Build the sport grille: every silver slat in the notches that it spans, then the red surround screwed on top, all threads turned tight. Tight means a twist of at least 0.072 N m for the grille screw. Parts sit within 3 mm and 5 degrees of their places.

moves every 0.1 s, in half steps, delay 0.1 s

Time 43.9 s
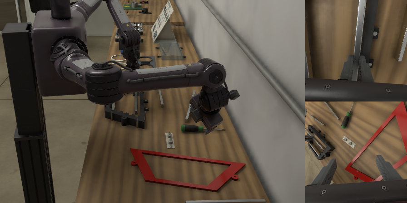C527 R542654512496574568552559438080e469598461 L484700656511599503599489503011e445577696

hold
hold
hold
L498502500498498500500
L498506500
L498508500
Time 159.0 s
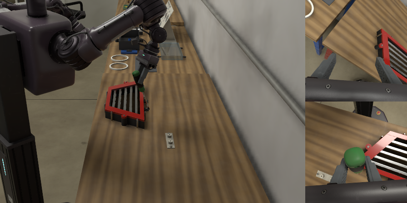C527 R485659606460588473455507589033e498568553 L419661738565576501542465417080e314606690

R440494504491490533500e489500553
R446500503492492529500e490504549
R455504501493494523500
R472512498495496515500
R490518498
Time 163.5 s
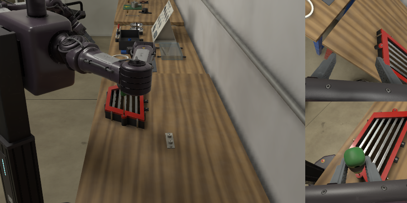C527 R471665609460571558582500557033e489608494 L419661738565576501542465416080e314606691

R498502498
R496502497500508502500
hold
hold
R498500498498494502500
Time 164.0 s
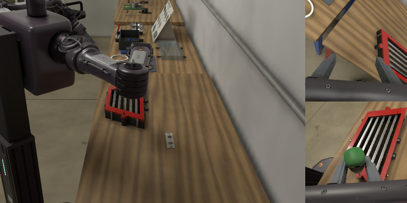C527 R471665609464571561586500551033e486609492 L419661738565576501542465417080e314606691

R496500497498488502500
R497496495500488502500
R497490495500492502500
R496478497
R499472506
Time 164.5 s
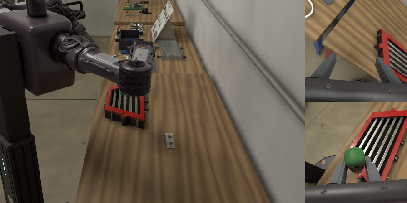C527 R471663609459571557582501557033e488608494 L419661738565576501542465417080e314606691

R498474532500494500500
R498480561500490500500
R497486583500488500500e562446596
R497488595502488500500
R497490597502488498500
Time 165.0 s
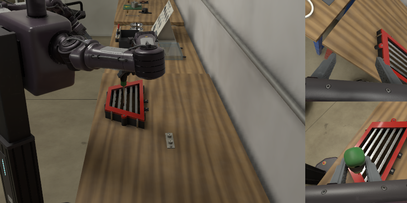C527 R470658624454571553577502564033e499600508 L419661738565576501542465417080e314606691

R493494596502486498500
R493496596502486498500
R495498597502486500500
R497498597502486500500
R497498597500488498500e497486616
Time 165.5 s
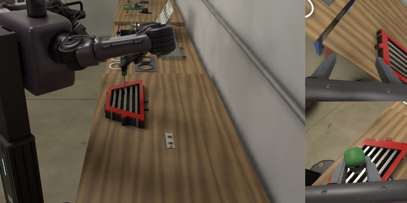C527 R469657652447571547568501574033e508592540 L419661738565576501542465417080e314606690

R497496597500488498500e486488618
R497498595502486500500e479496614
R495500595502486500500
R497500593502488498500
R497504593500488498500
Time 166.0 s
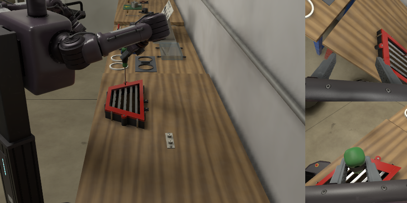C527 R468657680441571540557501582033e504590571 L419661738565576501542465417080e314606690

R497508593500486500500
R497510583502488500500
R499510567502492498500
R500510539502496498500
R499510516502498498500
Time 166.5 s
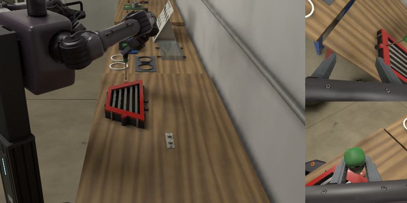C527 R467660703438571533548501588033e488595599 L419661738565576501542465417080e314606690

R502506500
R501500496
hold
hold
R497504495
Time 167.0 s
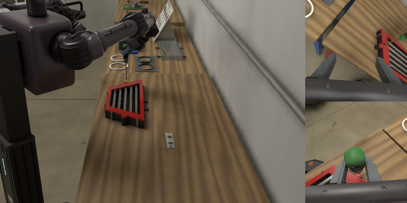C527 R467662705438571533547500588033e485597602 L419661738565576501542465417080e314606690

R495508495
R497506493
R499506494
R499506494
R499506496500502500500
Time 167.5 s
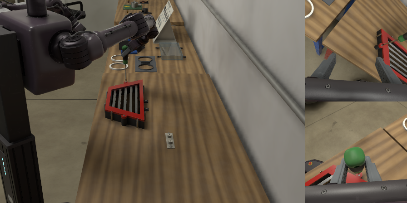C527 R466664704438571533547500588033e485598602 L419661738565576501542465417080e314606690

R501506496500514500500
R498506498502528500500
R501506496502534500500 L501498496
R501508496500536502500
R502508498498536502500
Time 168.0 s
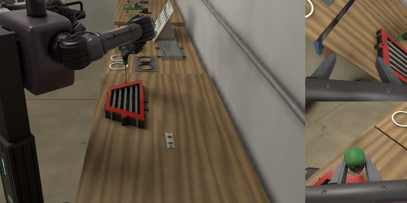C527 R467664705446571546564499577033e491598596 L419660738565576501542465416080e314606690

R500508498498534502500e517506479
R500508498498534500500
R499508496500536500500
R501506496500536502500
R501506496500534502500
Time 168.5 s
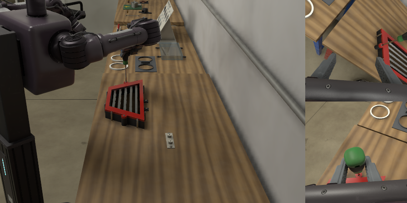C527 R467665705465571561586499551033e498600588 L419661738565576501542465417080e314606690

R501504496498534502500
R499504496498536502500
R499504496498536502500e497502504
R499504494500536502500
R501504494499536504500
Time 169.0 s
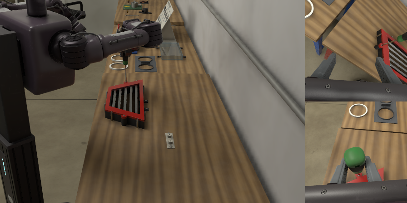C527 R467665705487570570598498520033e499601586 L419661738565576501542465417080e314606690

R501504496497536504500
R499504496497530504500
R497504495498524502500
R497504495499514504500e491500514
R499504494499506504500
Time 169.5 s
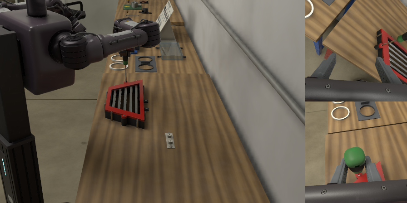C527 R468665705505570571600498495033e497602589 L419661738565576501542465417080e314606690

hold
hold
R497504495498494502500
R495502495498488502500
R497498495498488502500
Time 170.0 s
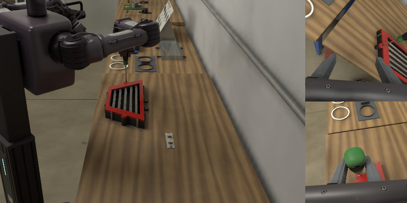C527 R468665705503570571600499497033e497601588 L419661738565576501542465417080e314606690

R497492495498492502500
R499480494498496502500
R502470488498496500500
R518474471493492493500
R534484452486486487500e508470479
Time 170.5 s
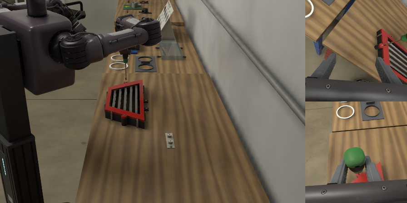C527 R468661704499572569600498504033e498599587 L419661738565576501542465417080e314606690

R543492437483482482500e510464471
R549496430482480480500e508462471
R549498430480478480500e508470471
R551502431478478477500e506472473
R549508428478478477500e503474476
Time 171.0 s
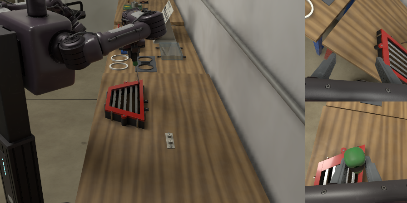C527 R481659687501583556596483524033e501590578 L419661738565576501542465416080e314606690

R551510429480478480500e503476474
R551514429480478480500
R551516429480478478500
R549520428480478478500
R551520429480478480500
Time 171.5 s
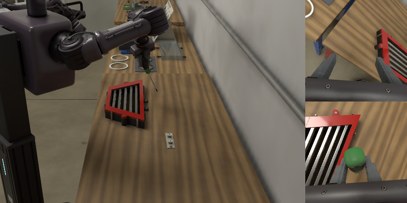C527 R495664668509591540583471548033e503584569 L419661738565576501542465417080e314606690

R549522428478478479500
R551524429478478477500e498486487
R551526431480478478500e499486485
R549526430480478480500e501492484
R549526428480480480500e501496486
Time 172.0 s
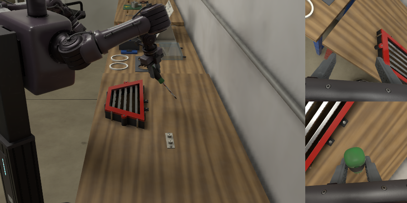C527 R509671649521595524564468570033e503580563 L419661738565576501542465417080e314606690

R551528429480480478500e503500484
R551530429480478478500e510518480
R549530428480478478500e512524480
R551532429480478478500e511522478
R551534429480478480500e511526476
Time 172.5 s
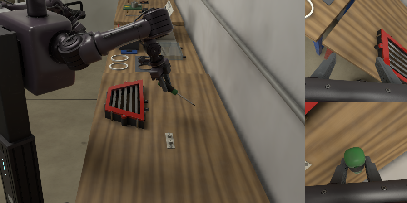C527 R523679630537592512541473587033e505583556 L419661738565576501542465417080e314606690

R549540428480478480500e514538472
R551544431480478478500e514546470
R551552431480478478500e513556464
R551558431480478478500e511566455
R551562431480480478500e507568456
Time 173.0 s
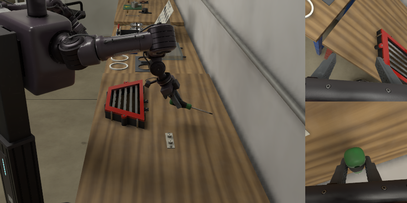C527 R537692611553585504516485598033e509593546 L419661738565576501542465417080e314606690

R548566432480480480500e500560459
R540562443483482482500e498554461
R532554455489486485500e497544467 Le505494503
R516540473494492491500e497530487
R504528489
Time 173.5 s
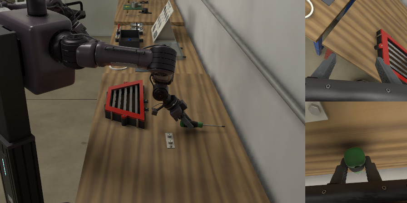C527 R548709596566575500499500600033e509609534 L419661738565576501542465416080e314605690

R500516500
R498510502
hold
R498500498
hold
hold
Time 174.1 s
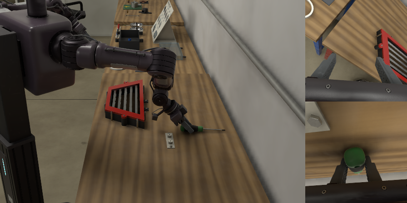C527 R548713596566575501499500600033e509612535 L419661738565576501542465417080e314606690

R500498498500500500513
hold
hold
hold
hold
hold
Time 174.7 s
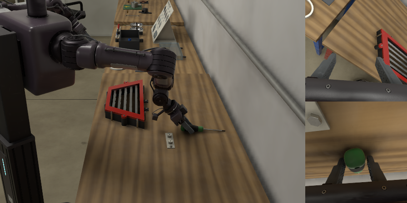C527 R549713596566575501499500600046e509611535 L419661738565576501542465417080e314606690

R496498497
R490490498
R482478498
R468464498
R458450498500500500534
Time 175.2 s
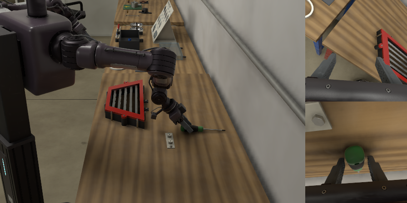C527 R547710596566575501499500600046e509611534 L419661738565576501542465417080e314606690

R450440496
R446434495
R447430497500500500500e503474513
R458432498e503456523
R488440498e498450510
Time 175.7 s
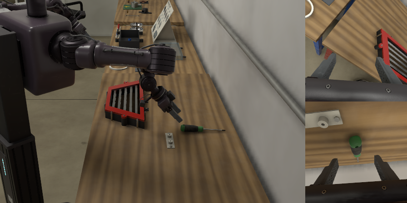C527 R533694596566575501498500600079e509606532 L419661738565576501542465417080e314606690

R521454498e496458499
R537474497
R541492498
R527500497
hold
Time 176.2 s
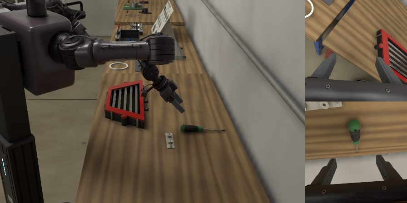C527 R538684596566575501498500600080e508598531 L419661738565576501542465417080e314606690

hold
hold
R498498498
hold
hold
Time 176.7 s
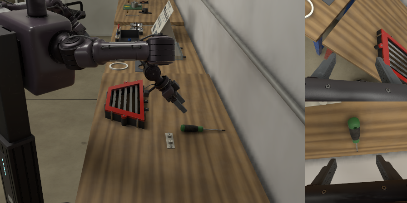C527 R539684596566575501498500600080e508598530 L419661738565576501542465417080e314606690

hold
hold
hold
hold
hold
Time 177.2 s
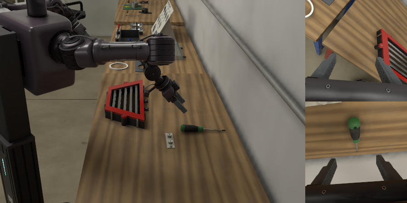C527 R539684596566575501498500600080e508598530 L419661738565576501542465417080e314606690

hold
hold
hold
hold
hold
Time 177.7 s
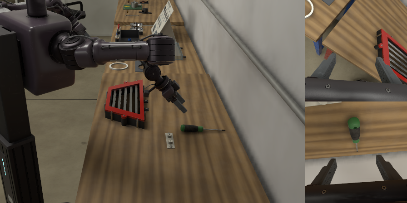C527 R539684596566575501498500600080e508598530 L419661738565576501542465417080e314606690

done
